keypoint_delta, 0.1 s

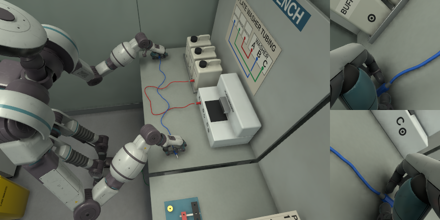R 53 1043 412, 12 95 -28, 95 -3 30, 11, tips 24 36 133, 26 81 135, 9 54 93. L -54 1042 1218, -1 95 30, -99 3 -16, 12, tips 24 -36 133, 26 -81 135, 9 -55 93. Base. Camera 1894, -1 83 56, 100 1 0

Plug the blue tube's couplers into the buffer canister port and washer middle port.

R500502500504500501496501499t500504500i500497500m500500500 L501501500504500501495501499t500496500i501504500m500500500 B500500500
